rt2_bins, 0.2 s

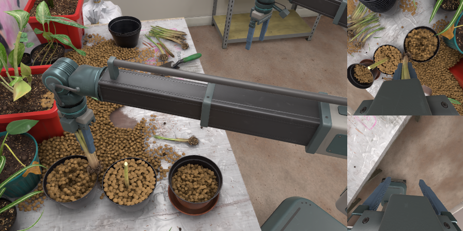R 685 -167 236, 0 0 -100, 0 -100 0, 80. L 698 598 237, -11 4 -99, 92 39 -8, 14. Camera 197 748 892, 48 -46 -74, -69 -73 0

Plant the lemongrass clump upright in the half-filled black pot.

0 128 128 128 128 128 128 0 108 97 128 127 129 120 224
